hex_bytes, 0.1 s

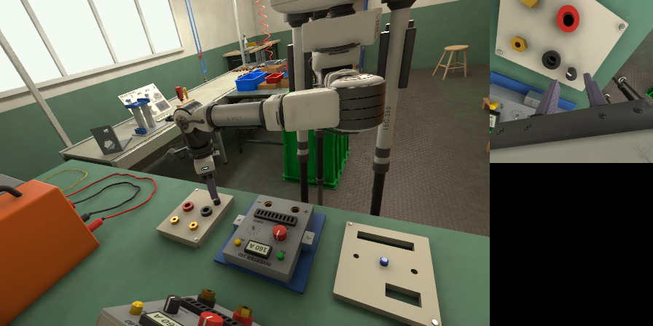R -163 391 542, 0 100 -1, -22 0 98, 42. Camera 468, -9 50 86, 98 17 0

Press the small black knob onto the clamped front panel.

8007FF85C8008008009F0
